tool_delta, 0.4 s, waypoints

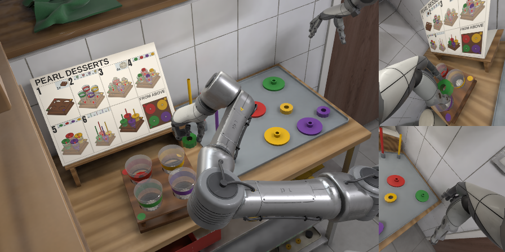R 455 865 1377, 0 100 0, -80 0 60, 104, tips 9 -10 133, 25 112 135, 6 113 135, -11 113 131. L -74 884 901, 0 100 0, 99 0 -14, 26, tips 13 -19 134, 16 -76 135, 7 -47 73, -10 -45 66. Base. Camera 1112, -5 68 73, 100 8 0

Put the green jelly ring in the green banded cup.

R500500500m500500500r500500500 L429432515501500483485t499495499i500503499r500500500 B500500500
